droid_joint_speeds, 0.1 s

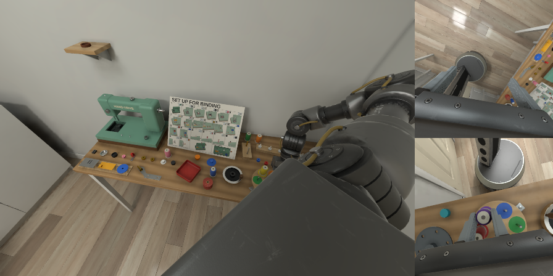R joints 34 94 -81 114 -56 10 154, 155 -506 100, -28 34 -90, 76 65 0, 30. L joints 151 40 -123 131 -69 40 -134, 380 280 481, 0 0 -100, 78 -62 0, 110. Torso joints 806. Base. Camera 112 -50 742, 53 -43 -73, -63 -78 0

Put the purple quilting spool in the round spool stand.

[-0.03, -0.05, -0.03, -0.07, 0.05, -0.01, -0.03, 0.82, 0.00, 0.00, 0.00, 0.00, 0.00, 0.00, 0.00, 0.00, 0.000, 0.000, 0.000, 0.00]
